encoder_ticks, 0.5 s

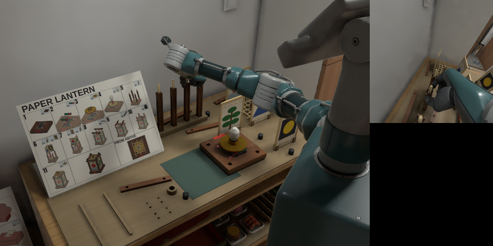R joints 67 46 -54 55 22 -92 124, 661 -544 200, 40 -18 -90, -42 -91 0, 4, tips 15 34 124, 16 61 125, 6 44 71, -10 40 62, -21 39 56. Torso joints 696. Base. Camera 28 486 881, 43 -69 -58, -85 -53 0
2808,2576,1428,2677,2301,1006,3456,4,15,34,124,16,61,125,6,44,71,-10,40,62,-21,39,56,696,0,0,2048

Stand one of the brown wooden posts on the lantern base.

2929,2594,1421,2705,2312,907,3378,0,16,45,121,17,52,122,7,44,66,-10,41,57,-21,39,53,697,0,0,2048
